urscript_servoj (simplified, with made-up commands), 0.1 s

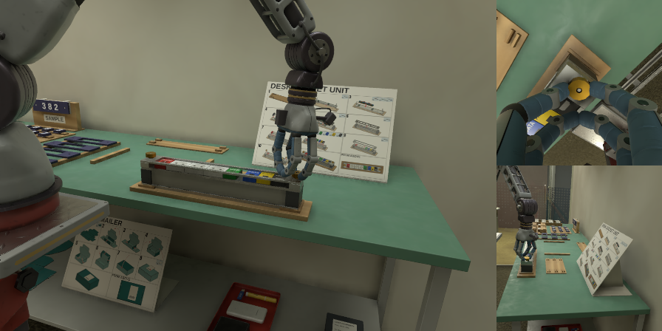R joints 52 34 104 0 46 88, 616 -421 98, -5 5 -100, -76 -65 0, 18, tips 18 -17 146, 18 18 146, -18 5 142, -18 -6 142. Torso joints 392. Base. Camera -63 -524 322, 91 27 -30, 30 -95 4
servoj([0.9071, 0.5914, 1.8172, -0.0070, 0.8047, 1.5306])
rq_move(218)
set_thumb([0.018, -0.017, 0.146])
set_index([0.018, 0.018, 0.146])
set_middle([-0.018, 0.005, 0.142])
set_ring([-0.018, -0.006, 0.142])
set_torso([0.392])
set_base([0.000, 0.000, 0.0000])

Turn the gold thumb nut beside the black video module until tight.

servoj([0.9072, 0.5930, 1.8137, 0.0280, 0.8047, 1.8618])
rq_move(248)
set_thumb([0.018, 0.001, 0.138])
set_index([0.017, -0.007, 0.136])
set_middle([-0.018, -0.006, 0.136])
set_ring([-0.018, 0.006, 0.136])
set_base([0.000, 0.000, -0.0001])
